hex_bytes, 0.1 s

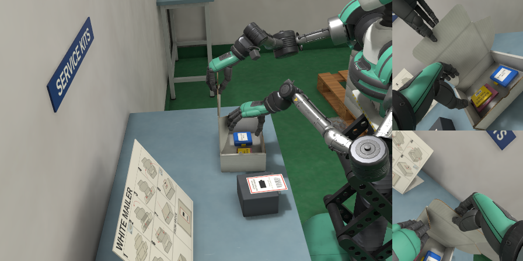R 19 703 1301, -15 99 -1, -98 -15 -9, 0, tips 16 39 123, 21 51 125, 4 50 125, -13 48 122, -26 49 108. L 107 829 1251, -24 97 9, 91 26 -33, 71, tips 15 -4 125, 21 -89 125, 4 -91 125, -13 -90 122, -28 -91 108. Base. Camera 1830, -4 55 83, 100 7 0

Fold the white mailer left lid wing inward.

800800800800800800FFF8008008008008008008008008008008008008008008008058D47A775E814861413800800800800800800800800800800800800800800800800800800
